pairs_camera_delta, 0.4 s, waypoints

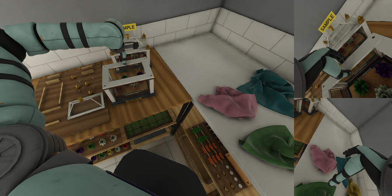R 412 -20 232, 6 55 83, 14 -83 54, 81, tips 13 -10 103, 18 89 104, 3 90 105. L -121 -193 550, 6 59 80, 24 77 -59, 26, tips 13 -20 104, 20 -59 105, 6 -59 105. Base. Head 20 47. Camera 493, -6 -55 -83

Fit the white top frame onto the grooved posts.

R: position x=+0 y=+0 z=+0 rotation rx=+0.0 ry=-0.1 rz=+0.0 thumb thumb_x=+0 thumb_y=+0 thumb_z=+0 index index_x=+0 index_y=+0 index_z=+0 | L: position x=+1 y=+3 z=+5 rotation rx=-0.2 ry=+0.0 rz=+0.0 grip=-15 thumb thumb_x=+1 thumb_y=-19 thumb_z=-6 index index_x=-1 index_y=+8 index_z=-2 middle middle_x=-1 middle_y=+9 middle_z=-3 | base forward=+0 left=+0 turn_left=+0.0 | head pan=-0.1 tilt=+0.0
